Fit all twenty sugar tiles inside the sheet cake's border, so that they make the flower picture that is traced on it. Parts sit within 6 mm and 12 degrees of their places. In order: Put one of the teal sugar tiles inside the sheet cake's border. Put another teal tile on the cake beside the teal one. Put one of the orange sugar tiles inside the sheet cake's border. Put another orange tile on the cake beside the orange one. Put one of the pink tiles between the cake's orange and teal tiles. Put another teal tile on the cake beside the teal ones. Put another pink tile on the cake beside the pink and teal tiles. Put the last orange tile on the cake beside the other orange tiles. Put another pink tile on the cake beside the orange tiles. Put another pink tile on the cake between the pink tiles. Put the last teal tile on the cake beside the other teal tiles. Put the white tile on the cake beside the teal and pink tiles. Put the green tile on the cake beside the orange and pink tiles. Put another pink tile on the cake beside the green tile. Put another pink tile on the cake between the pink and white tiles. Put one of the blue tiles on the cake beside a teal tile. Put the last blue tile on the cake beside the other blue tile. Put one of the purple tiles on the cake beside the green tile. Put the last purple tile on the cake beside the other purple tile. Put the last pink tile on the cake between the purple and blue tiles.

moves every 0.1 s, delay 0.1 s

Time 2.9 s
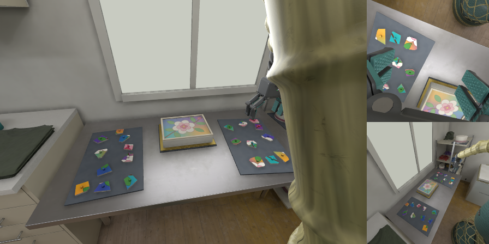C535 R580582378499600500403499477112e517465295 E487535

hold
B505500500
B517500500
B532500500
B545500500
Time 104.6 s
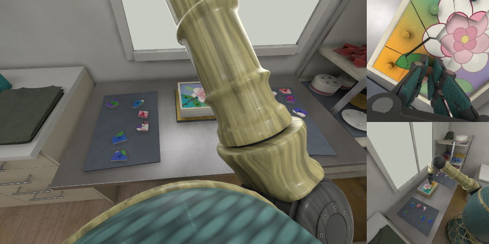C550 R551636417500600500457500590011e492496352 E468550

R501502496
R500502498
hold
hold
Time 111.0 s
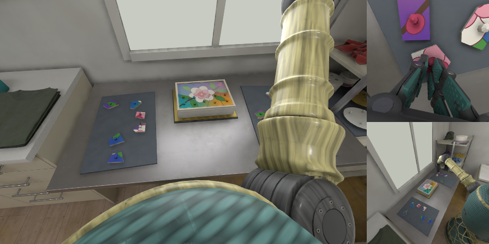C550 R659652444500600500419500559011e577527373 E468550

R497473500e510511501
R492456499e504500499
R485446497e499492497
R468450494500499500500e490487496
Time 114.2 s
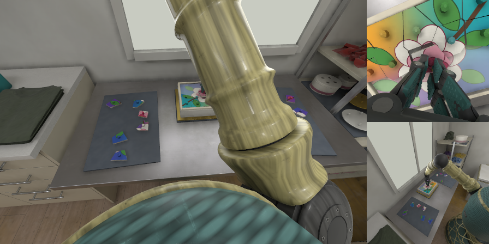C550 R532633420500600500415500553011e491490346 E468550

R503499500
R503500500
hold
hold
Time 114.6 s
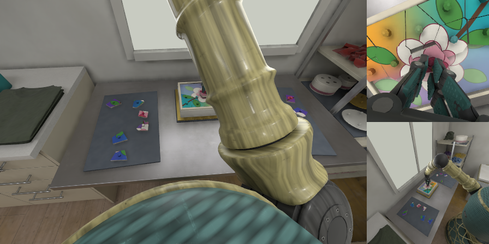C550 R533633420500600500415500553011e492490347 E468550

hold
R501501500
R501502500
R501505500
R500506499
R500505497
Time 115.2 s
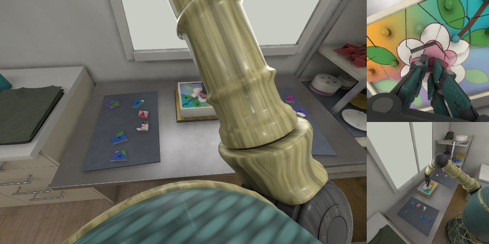C550 R534634420500600500415500553011e492491347 E468550

R500503495
R500502496
R500502498
R500502500
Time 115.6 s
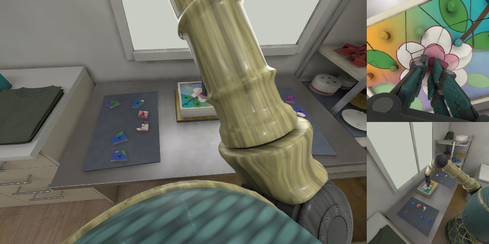C550 R534636419500600501415500553011e493491348 E468550

hold
hold
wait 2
R500500500500500500510
hold
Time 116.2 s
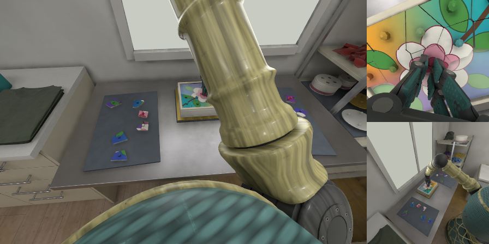C550 R534637419500600500415500553011e493491348 E468550

hold
hold
R499493499
R499480499e493493488
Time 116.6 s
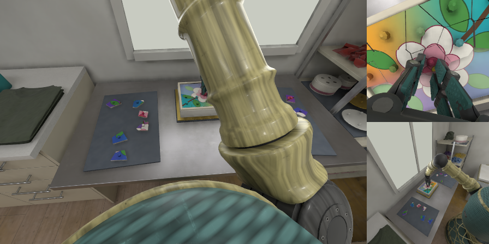C550 R534637419500600500415500553022e493491348 E468550

R491472500500497500500
R476472500500493500500
R458480501500488500513
R444491501500483500500
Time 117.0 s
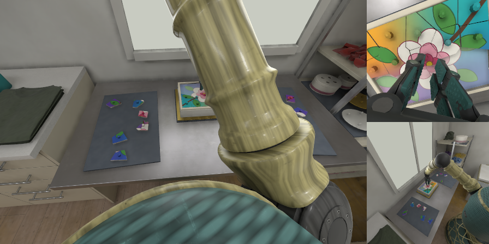C550 R529627419500600501413500549022e489487342 E468550

R436498502500481500527e473504483
R435500502500480500500
R434500501500480500540
R435500501500481500500e490500491
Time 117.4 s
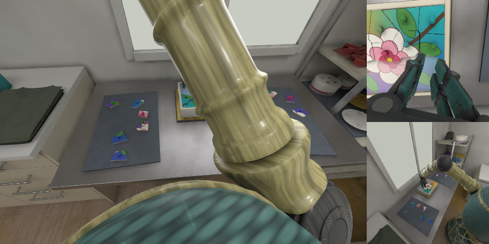C550 R507625420500600501404500528022e478488334 E468550

R435500501500481500520e495500494
R434500502500480501500e501499499
R433500501500480501500e498502500
R435499502500481501500e497504503
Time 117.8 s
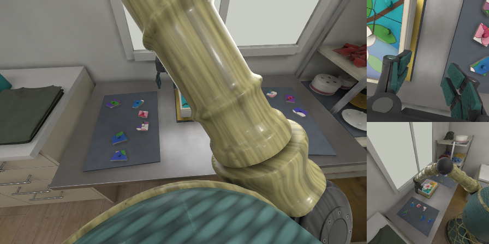C550 R476625421501600501400501495067e474488330 E468550

R435500501500481501500e497507506
R435501502500481501500e495510506
R440508502500482501500e497514513
R448521501500484501500e495520517
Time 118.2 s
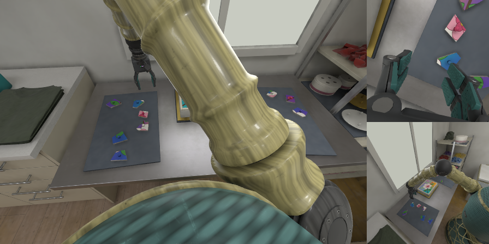C550 R448625422501600501406501467067e472492332 E468550

R464530501500489501500
R483532501500495501500
R495523500
hold
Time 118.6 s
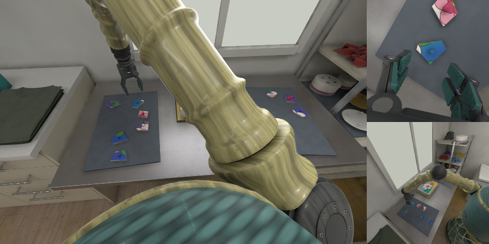C550 R432634422500600500412501452067e468501338 E468550

R500502499
R501500500
R501500500
R501504500500499500463
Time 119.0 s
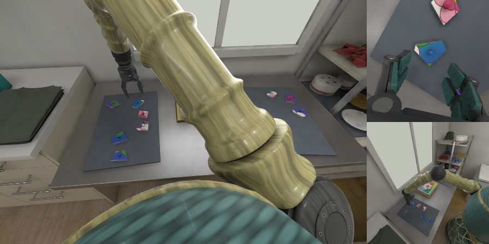C550 R432638422500600500413500451067e468502339 E468550

R501511497
R501519496500500500500
R501525497
R501525498
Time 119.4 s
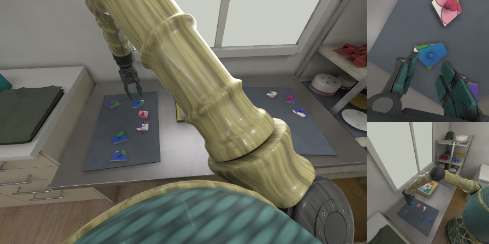C550 R432643421500600500413500451031e468504340 E468550

R500521499
R500512500
hold
hold
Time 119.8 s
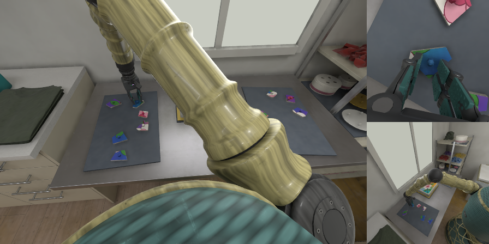C550 R432652421500600500413500451030e466509343 E468550

R500500500500500500479
R500500500
hold
hold
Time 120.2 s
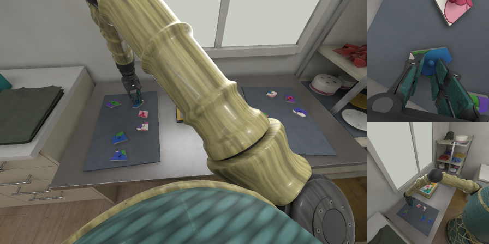C550 R432652421500600500413500451024e466509343 E468550

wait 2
R500500500500500500497
hold
R499499499
hold
R499499499
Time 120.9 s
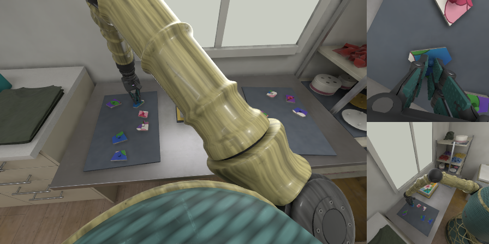C550 R432652421500600500413500451012e466509343 E468550

hold
hold
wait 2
R500487500
R501472500
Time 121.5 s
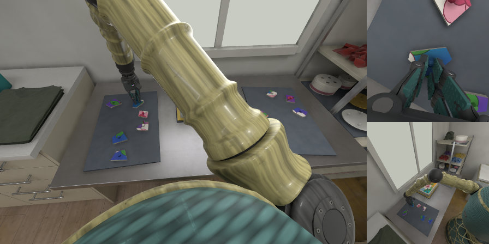C550 R432651420500600500413500451011e466509343 E468550

R504455500500502500500
R510446501500505500500e509468479
R527450502500513500500
R544463503500520500500
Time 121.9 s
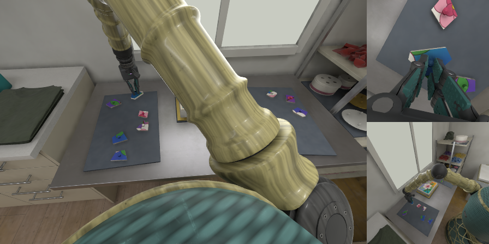C550 R434635421499600501411500454011e469499337 E468550

R556480505500525500500
R561493506499528500500
R562499505499529499500
R563500505500530499500e510494502
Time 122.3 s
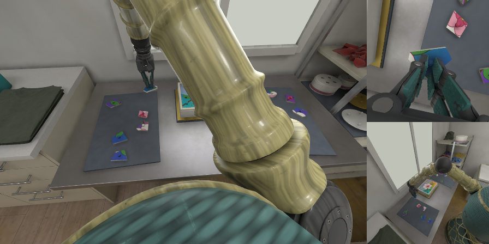C550 R459625423499600500400499493011e477489334 E468550

R564500505500530499500e511495504
R565499505500530500500e513496507
R564499506500529500500
R563501505500529499500
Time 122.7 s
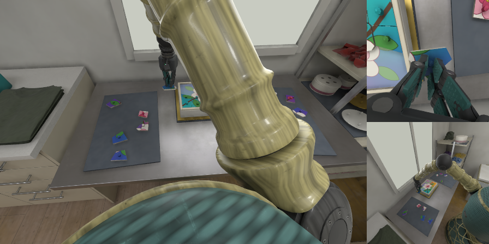C550 R487625425499600500407499537011e483486336 E468550

R555505504500525499500
R543510503500520499500
R526517502500512499500
R510521501500505499500
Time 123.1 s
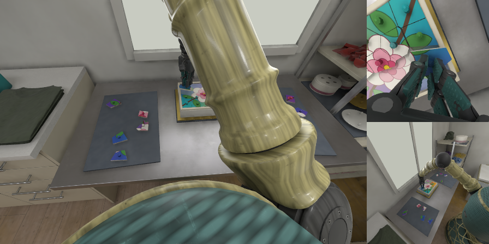C550 R508628426500600500425500566011e489487341 E468550

R501515500
hold
hold
hold
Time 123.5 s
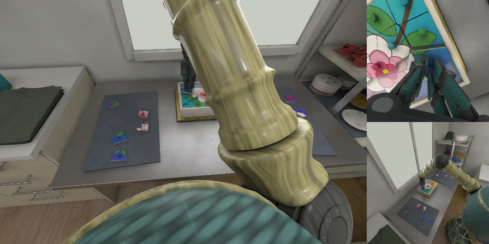C550 R509633427500600500426500568011e490490345 E468550

R499501499
R499502499
R500504498
R499506499
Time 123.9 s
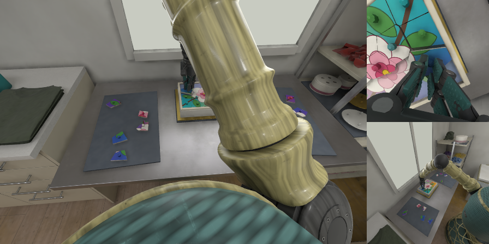C550 R509634426500600500426500567011e489490345 E468550

R499506498
R498504498
R500502498
R500502499
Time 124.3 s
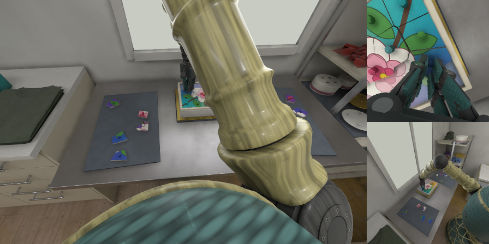C550 R509636426500600500426500567011e489491346 E468550

hold
hold
R500499499
hold
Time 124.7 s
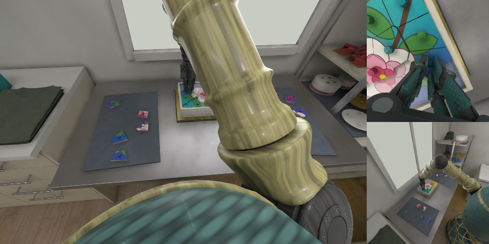C550 R509637426500600500426500567011e489491346 E468550

hold
hold
R500500500500500500510
hold
hold
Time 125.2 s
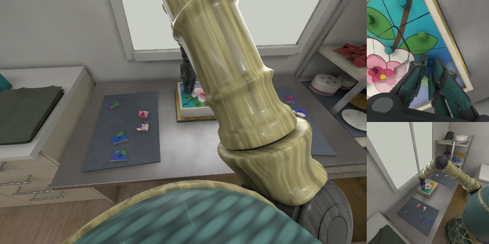C550 R509637426500600500426500567021e490491346 E468550

hold
R499493499
R499481499e496492489
R508473500e501488488
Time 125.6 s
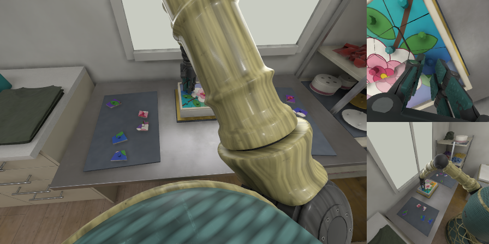C550 R509636425500600500426500567022e489491345 E468550

R522472502500501500500
R539480505500502500513
R554492507500503500500
R559499508500503500525
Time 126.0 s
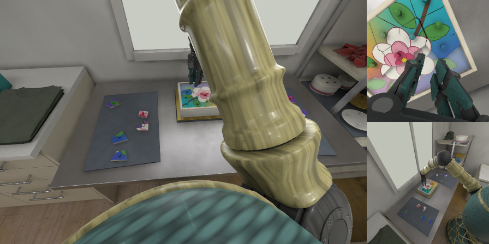C550 R521625427500600501427500569030e494485343 E468550

R562499508500503500500
R562499507500503500515e535501517
R564500507500503499500
R564500507500503499508
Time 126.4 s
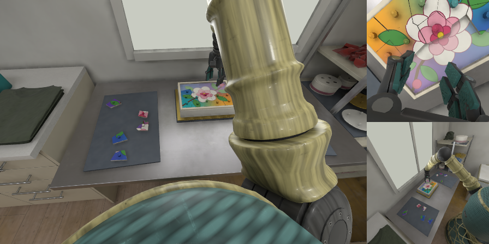C550 R544625430499600500430499572060e510484350 E468550

R563500508500503499500
R563499507500503499500
R562499507500503499500
R561499507501503500500
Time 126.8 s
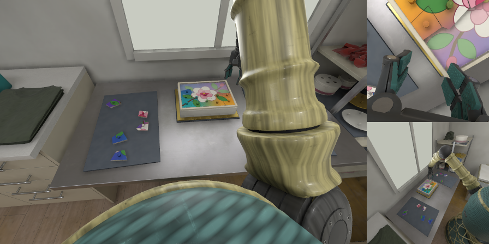C550 R574625433500600500434500575067e527486356 E468550

R562499507501503500500e538510512
R563500507500503499500
R562500507500503499500
R562499507500503499500
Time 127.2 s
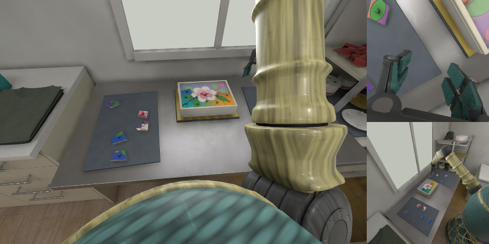C550 R598625436500600500437500577067e544490362 E468550

R563499507500503499500
R561500507501503499500
R556501507501503500500
R547506505
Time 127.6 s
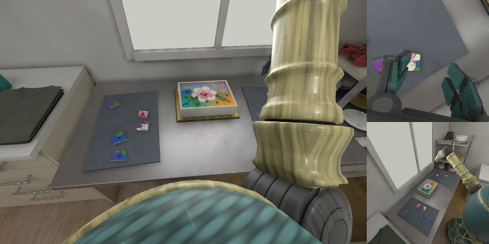C550 R628625440500600500441500581067e562496365 E468550

R537514503500502499500
R524520502
R513523502
R505521500e506515508
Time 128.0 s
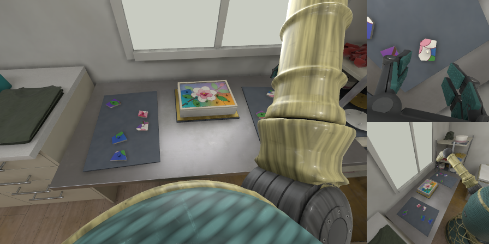C550 R642632441500600500442500582067e573505368 E468550

R501516498e502511506
R497509498
R496502498
hold
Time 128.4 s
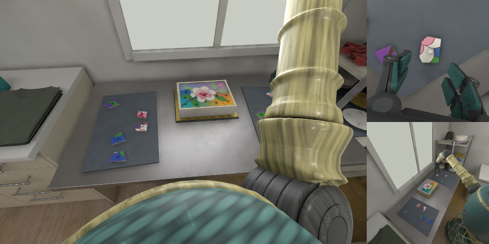C550 R641640440500600500443500582067e572509369 E468550

R496496499
hold
R496503498500500500463
R497513496
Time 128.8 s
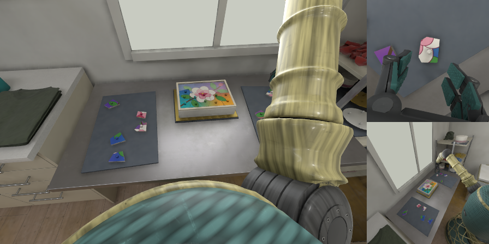C550 R640639440500600500443500582067e570507368 E468550

R498522496
R499529497
R502527499
R503522500
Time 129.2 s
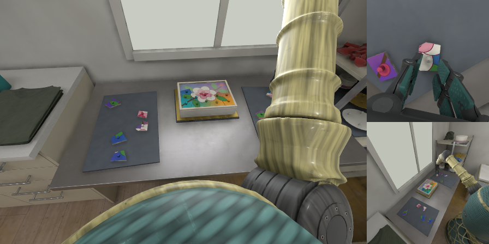C550 R641647440501600500442500582030e575512372 E468550

R503514501
hold
hold
hold
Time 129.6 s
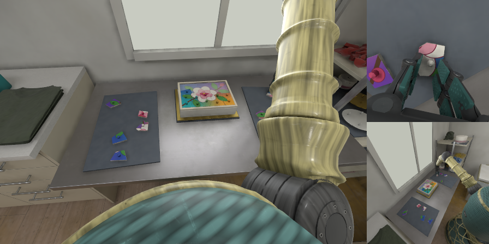C550 R642653440500600500443500582030e578517374 E468550

R498496498501500499479
hold
hold
R497497498500500500500
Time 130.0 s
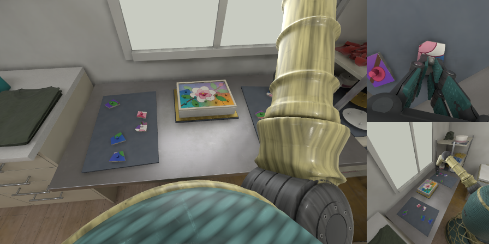C550 R640653439500600500443500582012e574515372 E468550

hold
R497498498500500500497
hold
hold
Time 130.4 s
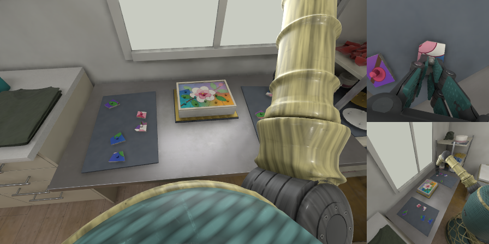C550 R639652438500600500443500582011e573514371 E468550

hold
hold
R501502500
R501503501
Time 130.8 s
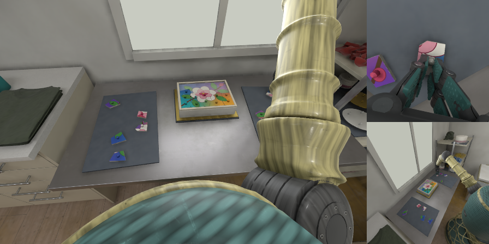C550 R640652439501600500443500582011e575514372 E468550

hold
hold
hold
R501502500
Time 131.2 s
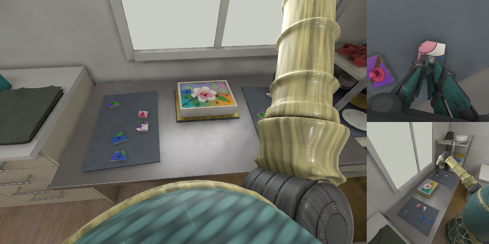C550 R642652440501600500443500582011e578516374 E468550

R501499500
R500489500
R499475500
R495458499500499500500
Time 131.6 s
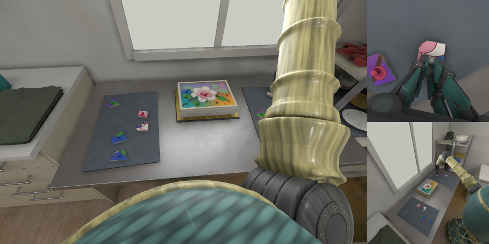C550 R642650440500600500443500582011e578516373 E468550

R489446497500498500500
R473446496500495499500
R456456494500491499500e471472488
R442472494500488499500
